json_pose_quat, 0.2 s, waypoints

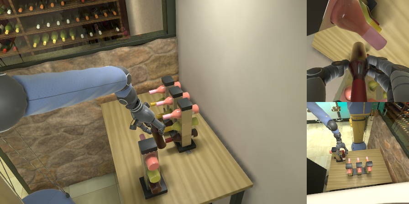R 878 -319 249, 40 5 -92, -56 80 -20, 38, tips 0 -31 176, 15 30 178, -15 30 178. Base. Camera 692 -1069 1010, 19 77 -61, 95 -30 -8
{"arm": {"position": [0.878, -0.319, 0.249], "rotation": [0.199, -0.311, 0.928, -0.041], "gripper": 0.038, "thumb": [0.000, -0.031, 0.176], "index": [0.015, 0.030, 0.178], "middle": [-0.015, 0.030, 0.178]}, "base": [0.000, 0.000, 0.000]}

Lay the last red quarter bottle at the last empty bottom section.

{"arm": {"position": [0.861, -0.294, 0.243], "rotation": [0.240, -0.372, 0.895, -0.058], "gripper": 0.024, "thumb": [0.000, -0.011, 0.169], "index": [0.015, 0.014, 0.173], "middle": [-0.015, 0.014, 0.173]}}
